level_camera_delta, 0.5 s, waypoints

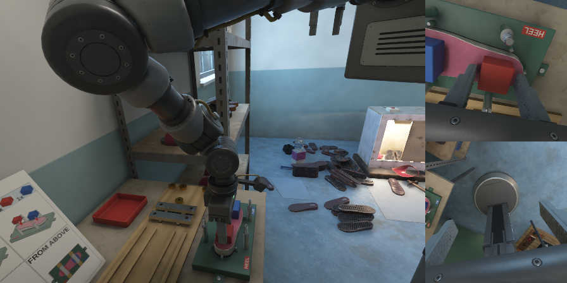R 382 -49 799, 0 100 0, 88 0 48, 110. L 9 413 409, 0 100 1, -24 1 -97, 51. Base. Camera 488, -2 38 92, 100 6 0

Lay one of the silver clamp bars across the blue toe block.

R500500500 L445446535500500500481 B500500500
